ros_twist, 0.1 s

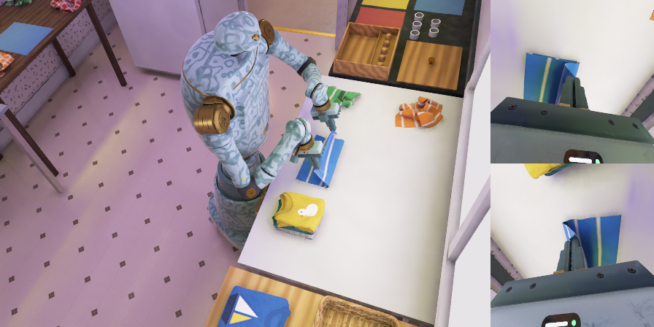R 395 -99 905, 35 -1 -94, -94 1 -35, 2. L 406 120 897, 36 0 -93, 93 0 36, 2. Base. Camera 642 -1105 2279, -30 54 -79, 93 35 -11

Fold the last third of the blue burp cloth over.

right_twist: {linear: {x: -0.093, y: -0.001, z: -0.064}, angular: {x: -0.05, y: -0.18, z: 0.01}}
right_gripper: {position: 0.003}
left_twist: {linear: {x: -0.087, y: 0.003, z: -0.056}, angular: {x: -0.06, y: -0.28, z: 0.02}}
left_gripper: {position: 0.004}
cmd_vel: {linear: {x: 0.000, y: 0.000}, angular: {z: 0.00}}
